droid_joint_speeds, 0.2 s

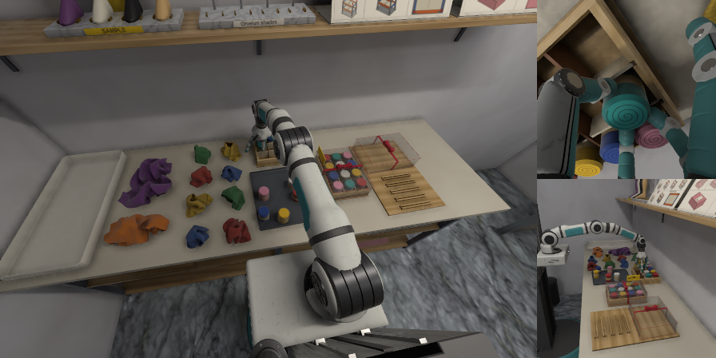R joints -6 73 41 -1 60 7, 818 83 72, 10 0 -99, 99 0 10, 45, tips 0 -30 146, 89 -28 145, 18 25 146, -18 25 146, -89 -29 145. Torso joints 737. Base. Camera 17 176 853, 58 -9 -81, -16 -99 0

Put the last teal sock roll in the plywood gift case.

[0.00, 0.04, -0.02, 0.00, -0.02, 0.00, 0.72, 0.000, -0.040, 0.015, 0.000, 0.000, 0.000, 0.020, 0.035, 0.015, -0.020, 0.030, 0.010, 0.000, 0.000, 0.000, 0.000, 0.000, 0.000, 0.00]
